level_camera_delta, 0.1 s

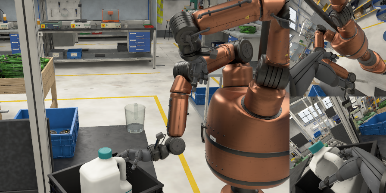R -79 621 1033, -57 18 -80, -81 8 59, 81, tips 17 -11 103, 17 92 103, 4 89 105, -11 90 102. L 170 303 981, 2 100 1, -47 2 -88, 74, tips 13 4 104, 20 -83 105, 5 -83 105, -8 -34 55. Camera 897, 0 33 94, 100 0 0

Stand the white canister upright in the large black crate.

R503500504500500500500t496501500i501497501m500500500r500499500 L500500500500500500501t500500500i500500501m500500500r500500499
